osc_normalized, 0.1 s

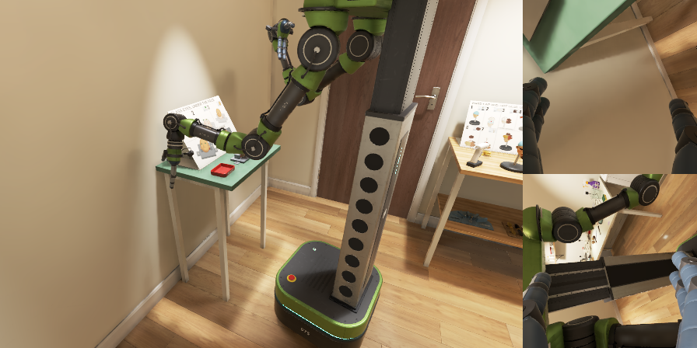R 401 -115 1354, -60 68 -43, 43 -18 -89, 126, tips 0 -75 146, 12 74 147, -12 74 147. L 648 420 842, 51 -3 -86, -76 45 -47, 126, tips 0 75 145, 12 -74 147, -12 -74 147. Base. Camera -299 1049 1381, 52 -72 -46, -81 -59 1

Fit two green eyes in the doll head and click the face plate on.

[0.136, 0.066, -0.081, 0.092, 0.115, -0.134, -1.00, 0.000, 0.000, 0.000, 0.000, 0.000, 0.000, 0.000, 0.000, 0.000, -0.048, -0.032, 0.018, 0.009, -0.005, -0.108, -1.00, 0.000, 0.000, 0.000, 0.000, 0.000, 0.000, 0.000, 0.000, 0.000, 0.000, 0.000, 0.000]
